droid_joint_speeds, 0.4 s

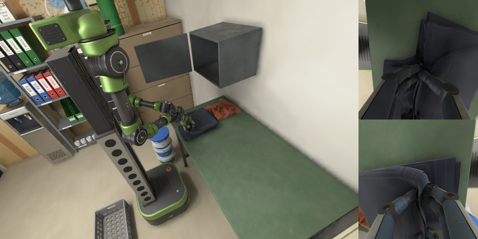R joints -39 -13 87 -55 -41 -106, 425 -50 55, 28 0 -96, -96 4 -28, 1, tips 0 -9 147, 12 11 147, -12 8 148. L joints -35 -15 90 -54 -38 -109, 420 80 54, 27 0 -96, 96 5 27, 0, tips 0 9 146, 12 -5 147, -12 -5 147. Torso joints 808. Base. Camera 133 -942 935, 18 76 -63, 91 -37 -18

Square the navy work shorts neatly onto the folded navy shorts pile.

[-0.03, -0.03, 0.01, -0.04, -0.01, 0.05, 1.00, 0.000, 0.015, -0.007, 0.000, -0.012, -0.005, 0.000, -0.013, -0.005, -0.04, -0.03, 0.01, -0.09, 0.00, 0.11, 1.00, 0.000, 0.000, 0.000, 0.000, 0.000, 0.000, 0.000, 0.000, 0.000, 0.000, 0.000, 0.000, 0.000]
